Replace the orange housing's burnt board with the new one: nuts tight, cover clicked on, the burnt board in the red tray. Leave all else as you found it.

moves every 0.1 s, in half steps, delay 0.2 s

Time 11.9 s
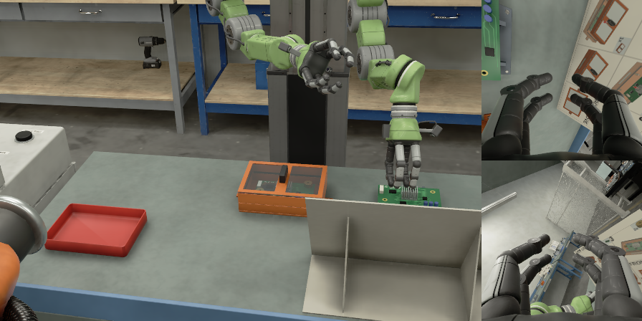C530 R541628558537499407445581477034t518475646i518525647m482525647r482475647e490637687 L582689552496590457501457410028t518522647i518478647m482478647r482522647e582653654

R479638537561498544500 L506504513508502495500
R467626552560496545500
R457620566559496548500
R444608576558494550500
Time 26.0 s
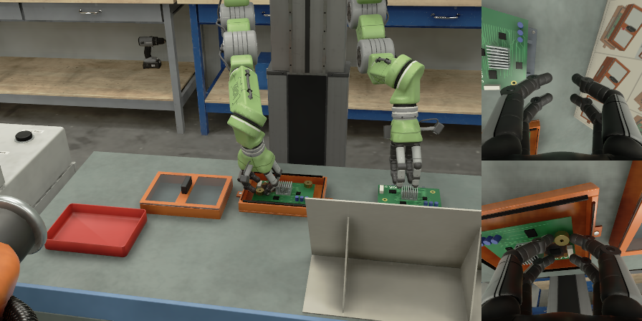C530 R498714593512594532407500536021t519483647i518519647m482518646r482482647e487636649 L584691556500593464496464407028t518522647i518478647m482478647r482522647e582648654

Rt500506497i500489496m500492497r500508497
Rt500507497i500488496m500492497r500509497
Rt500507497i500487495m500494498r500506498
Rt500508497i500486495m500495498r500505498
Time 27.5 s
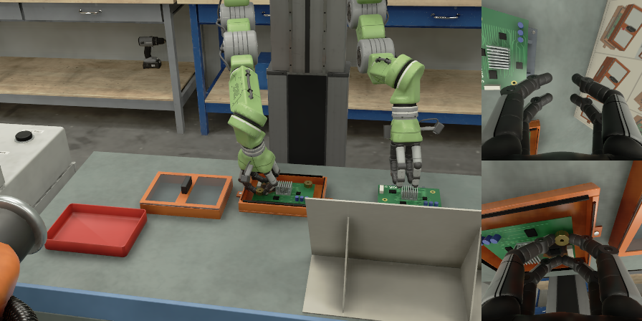C530 R498714594511594532405500532016t519485646i518517646m482506642r482494642e488636648 L584691556500593464496464407028t518522647i518478647m482478647r482522647e582648654

R494498502500446500500t499520491i500471486m500484491r500516491
R494498502499440498500t500521490i500470485m500483490r500517490
R492498498499436498500i500469484m500482490r500518490
R492500498500438500500t500521489i500468483m500481489r500519489
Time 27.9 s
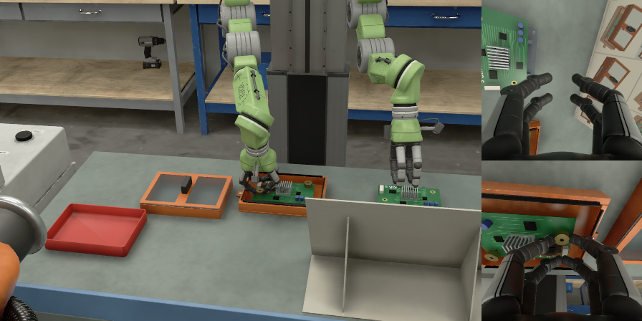C530 R497714594500594535400500500015t518485646i518517646m482505642r482495642e490637647 L584691556500593464496464407028t518522647i518478647m482478647r482522647e582648654

R496498500498460501500t499522488i500467482m500480488r500520488
Rt499523488i500466481m500479487r500521487e504512502
R498500504500498500500t499524488i500465480m500478487r500522486
Rt499524487i500464479m500477486r500523485
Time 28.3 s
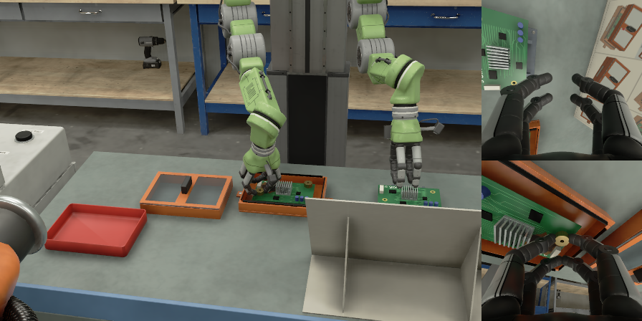C530 R496714593489594532406500465015t519486646i518516646m482505642r482495642e492639648 L584691556500593464496464407028t518522647i518478647m482478647r482522647e582648654

R497498507t499525487i501463478m500476485r500524485
Rt499526486i501462478m500475484r500525484
Ri501461476r500526483
R497500507500498500500t499527485i501460475m500474482r500527482
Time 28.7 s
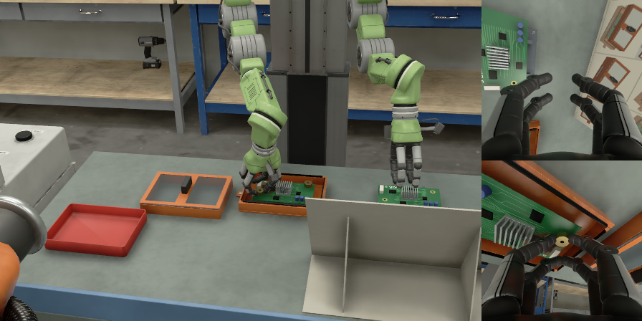C530 R496714593489594532406501465014t519486646i518516646m482505642r482495642e492639648 L584691556500593464496464407028t518522647i518478647m482478647r482522647e582648655

R494500506500480500500t499528484m500473481r500528481
R493498504500460500500i501459474m500472481
R492498505501456502500t499529483i501458473m500471480r500529480
R492500505501462502500
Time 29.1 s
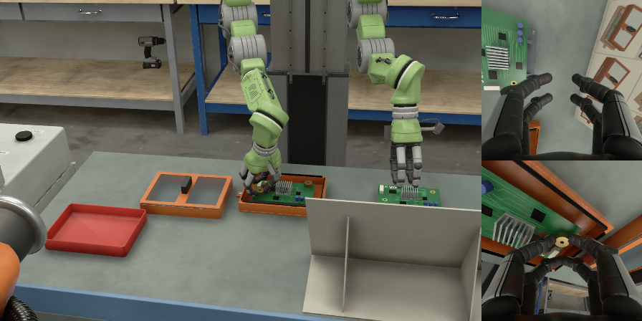C530 R495714593484594530412501452014t519486646i518516646m482505642r482495642e493640649 L584691556500593464496464407028t518522647i518478647m482478647r482522647e582648655

R494500506500476500500
hold
hold
R494498506
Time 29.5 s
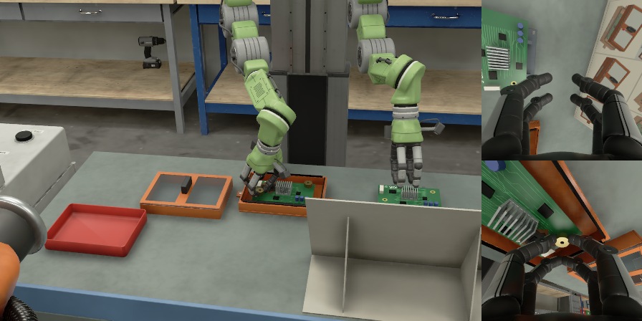C530 R495714592479594526422500437013t519486645i518516646m482505642r482495642e494642651 L584691556500593464496464407028t518522647i518478647m482478647r482522647e582648655

Rt499522489i501466482m500477486r500523486
Rt500508497i500487496m500492496r500509496
Rt500499500i500501500m500501500r500499500
Rt500499500
Rt500499500i500501500m500501500r500498500
R496500505t500499500i500501500m500501500r500498500
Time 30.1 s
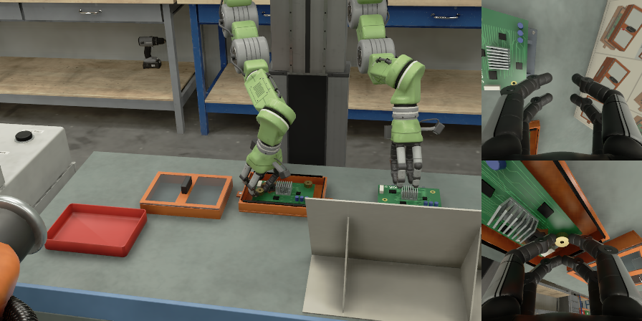C530 R495714592479594526423500437017t520484646i518518647m482506642r482494643e494642651 L584691556500593464496464407028t518522647i518478647m482478647r482522647e582648655

Rt499497500i500503500m500503500r500497500
Rt499497499i500504499
Ri500503499
Rt500500499i500501500m500503501r500497501
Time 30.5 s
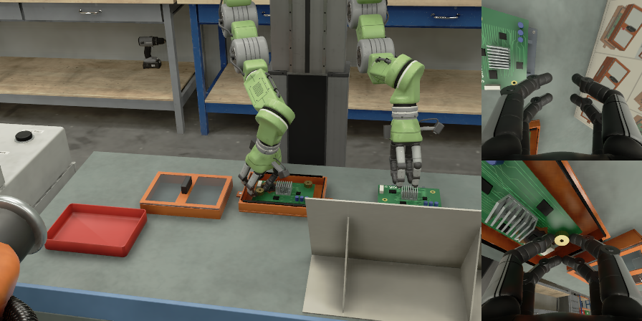C530 R494714593479594527423501437022t519481646i518520647m482508642r482491643e494642651 L584691556500593464496464407028t518522647i518478647m482478647r482522647e582648654

Rt500500501m500507502r500493502
R499496503t500499501m500509503r500491503
R499492503500504500500m500509503r500492503
R502490503497528499500r500494502e493498497 Le501498497
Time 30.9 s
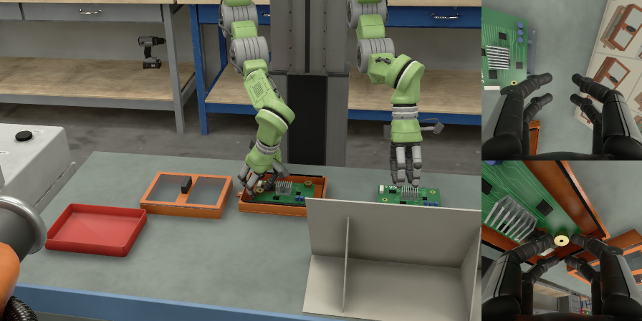C530 R494714593479594527422501437026t519480646i518521646m482516645r482483645e494642651 L584691556500593464496464407028t518522647i518478647m482478647r482522647e582648654

R505488504493556497500m500504501
R505492504493570497500
R507496503496572498500t500499500
R507498503499572498500
